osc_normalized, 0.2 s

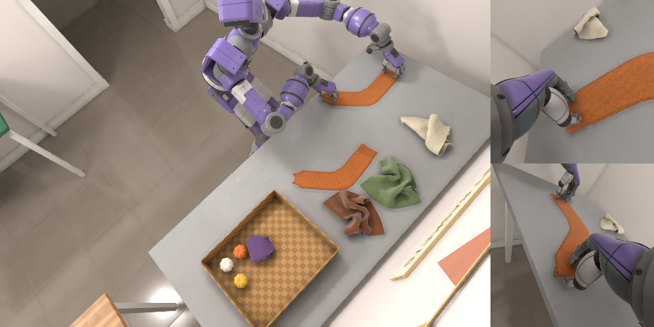R 434 61 19, 3 1 -100, 94 35 3, 31, tips 15 24 124, 21 70 125, 4 70 125, -12 71 122. L 660 299 19, 0 0 -100, -98 19 0, 31, tips 15 -24 124, 21 -70 125, 4 -70 125, -13 -70 122. Base. Camera 773 -841 1311, -36 27 -89, 85 50 -19

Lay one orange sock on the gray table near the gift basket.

[-0.002, 0.001, -0.012, 0.000, 0.000, 0.000, 0.34, 0.000, 0.000, 0.000, 0.000, 0.000, 0.000, 0.000, 0.000, 0.000, 0.000, 0.000, 0.000, 0.000, -0.001, -0.011, 0.000, 0.000, 0.000, 0.35, 0.000, 0.000, 0.000, 0.000, 0.000, 0.000, 0.000, 0.000, 0.000, 0.000, 0.000, 0.000, 0.000, 0.000, 0.000]
